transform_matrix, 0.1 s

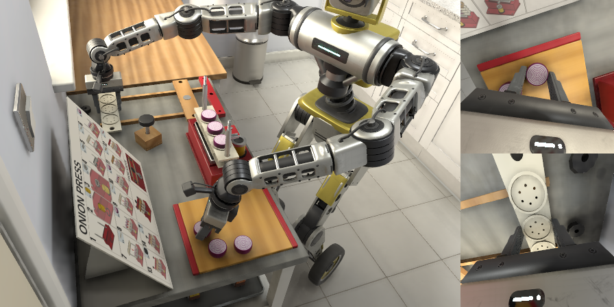R 536 -520 26, 0 0 -100, 90 -43 0, 57. L 612 66 30, 20 -28 -94, -81 -59 0, 43. Base. Camera 990 495 801, -54 -51 -67, -73 68 6
right matrix: 0.428 0.904 0.003 0.536 0.904 -0.428 0.001 -0.520 0.002 0.002 -1.000 0.026; gripper: 0.057
left matrix: 0.552 -0.809 0.202 0.612 -0.760 -0.588 -0.277 0.066 0.343 0.000 -0.939 0.030; gripper: 0.043
base: 0.000 0.000 0.000

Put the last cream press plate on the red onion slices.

right matrix: 0.428 0.904 0.003 0.536 0.904 -0.428 0.001 -0.520 0.002 0.002 -1.000 0.042; gripper: 0.052
left matrix: 0.553 -0.809 0.201 0.612 -0.760 -0.588 -0.277 0.066 0.343 0.000 -0.939 0.046; gripper: 0.041
